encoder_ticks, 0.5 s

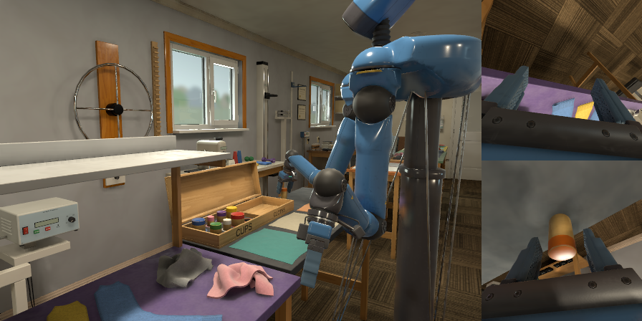R joints 49 18 96 0 -94 -1, 426 -616 46, 23 -26 -94, 75 67 0, 62. L joints 62 -6 134 0 -103 -62, 252 539 94, 20 37 -91, -4 93 37, 94. Torso joints 631. Base. Camera 236 1239 441, 23 -97 -12, -97 -23 -1
2609,2254,3138,2052,979,2036,62,2755,1980,3572,2049,876,1341,94,631,0,0,2048

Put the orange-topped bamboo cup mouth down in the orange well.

2608,2251,3138,2051,982,2037,54,2755,1980,3572,2049,876,1341,94,631,0,0,2048
